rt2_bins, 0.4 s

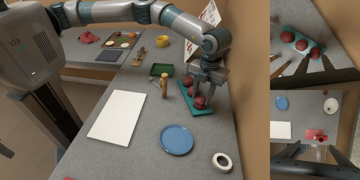R 463 -408 1182, 0 0 -100, 0 -100 0, 128. L 787 155 926, 0 0 -100, 92 -39 0, 48. Base. Camera 760 -346 1420, -37 64 -67, 91 40 -12

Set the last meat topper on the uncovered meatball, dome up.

0 128 128 128 128 128 128 0 128 128 123 127 129 128 126 128 128 128
